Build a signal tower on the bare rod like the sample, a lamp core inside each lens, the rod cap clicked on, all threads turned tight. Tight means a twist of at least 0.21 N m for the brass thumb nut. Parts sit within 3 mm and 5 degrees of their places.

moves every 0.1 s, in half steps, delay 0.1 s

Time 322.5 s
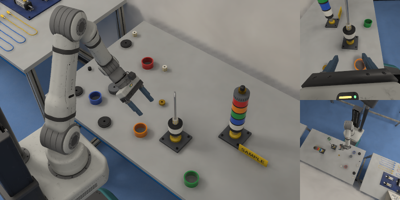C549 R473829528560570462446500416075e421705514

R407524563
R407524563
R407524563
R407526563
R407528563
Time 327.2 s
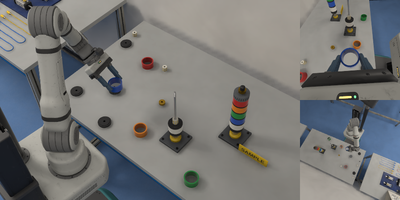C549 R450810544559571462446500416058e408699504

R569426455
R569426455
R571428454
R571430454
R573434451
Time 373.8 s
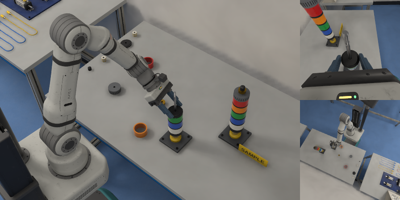C549 R508812506560570462446500416057e430697490

hold
hold
hold
hold
hold
R487496506
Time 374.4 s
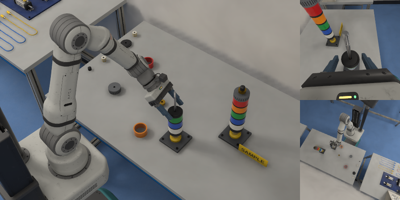C549 R508812506559571462446500416074e430697490

R475492514
R457486529
R444486541500500500466
R434494561500496500500
R430504577500492500500
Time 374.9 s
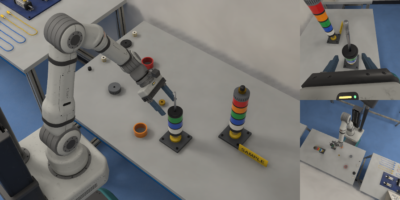C549 R498810513560571462447500415074e423696491

R431516587500490500500
R436522590500488500500
R439526591500488500500
R440528595501486502500
R443530596501486502500
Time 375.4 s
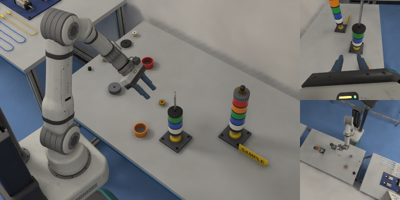C549 R481814536564570468455500410040e419700504

R444532594503484501500
R444534594502484499500
R443532596500484500500
R443532596500482500500
R445532596501482502500
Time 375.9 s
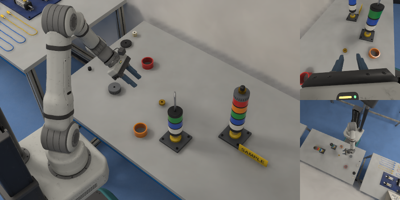C549 R466822560567570477468499405040e414707520

R444532594501482502500
R445532596501482502500
R443532596502482499500
R443530596502482499500
R443532596500482500500
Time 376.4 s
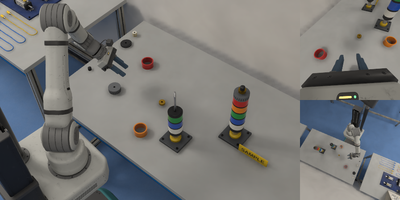C549 R451831585570570488484500401040e406718535

R444532594501482502500
R444532594501482502500
R445532596502482499500
R445532596502482499500
R444532594500482500500
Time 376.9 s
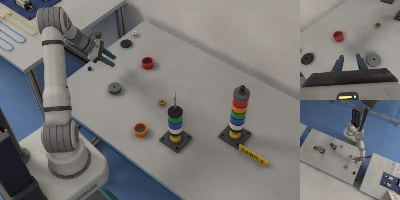C549 R436839610571570499499500400040e398732547

R448528586500484500500
R456524573502486499500
R467518555503488501500
R479512538501492502500
R486508523
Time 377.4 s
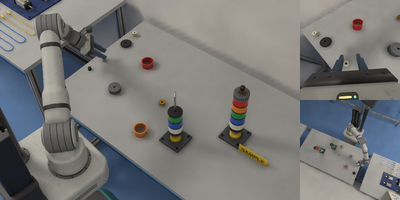C549 R425846629570571508511500401040e392744554

R492504513500498500500
hold
hold
hold
R501514502
R501530502
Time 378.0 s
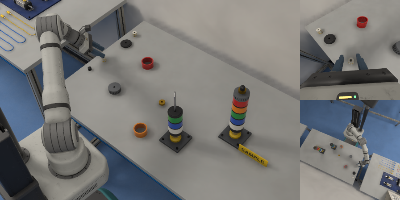C549 R423847631570571509513500401040e392746555

R500540500
R498540501
R498530501
R500518500
hold
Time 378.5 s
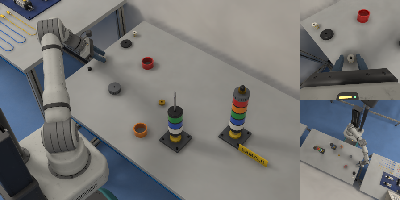C549 R423856632570571508513499401040e391751558

hold
hold
R500500500500500500471
hold
hold
hold
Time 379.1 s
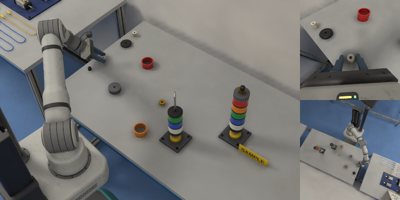C549 R423856632570571509513500401033e391752558

hold
hold
hold
hold
R501486497
R504472492
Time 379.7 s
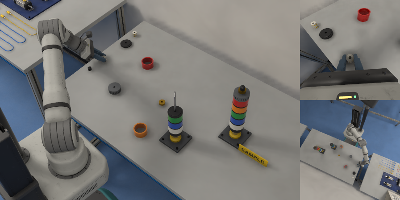C549 R423855631570571509513499401023e391751558

R518464471500502500500
R534462449500506500500
R549454430500510500500
R556446419500512500500
R559444414500512500500
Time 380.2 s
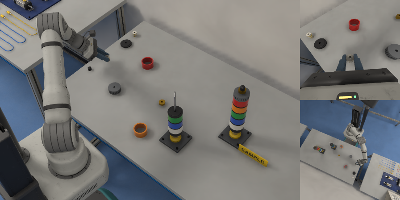C549 R432844618570571505507500400023e397735550

R560444413500512500500
R559442414498514501500
R559442414497514499500
R559442414499514498500
R559442414500512500500
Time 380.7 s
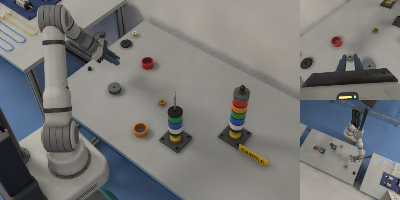C549 R448829596571571498496500400023e405718535

R559440414498512501500
R557440417497514499500
R557442417499514498500
R557442417500514500500
R557440415500514500500
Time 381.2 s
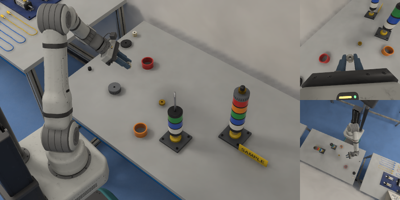C549 R463814573570571490485500401023e412705516

R555438417500514500500
R555438417499514498500
R555438417497514499500
R555440417497514499500
R556440419500514500500
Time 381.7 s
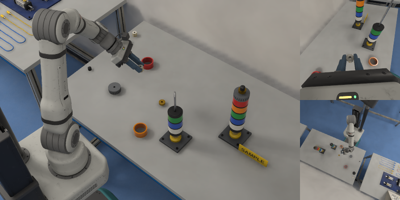C549 R479797549568571480472500404023e414696495

R557442417500516500500
R557442415499516498500
R559444414499516498500
R558448412499516498500
R560454411497516499500
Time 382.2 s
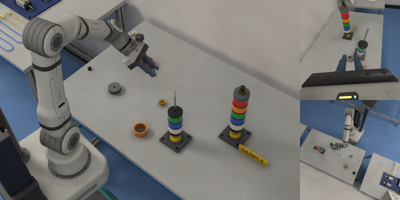C549 R492784529565571472460500408023e411692479

R560460411497518499500
R556472419500516500500
R550486427500514500500
R539496443499512498500
R528502462499508498500
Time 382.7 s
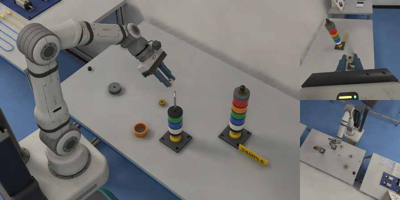C549 R506778509560571464448500414023e411692473

R514504479497504499500
R507504489498504501500
R503502497500502500500
hold
hold
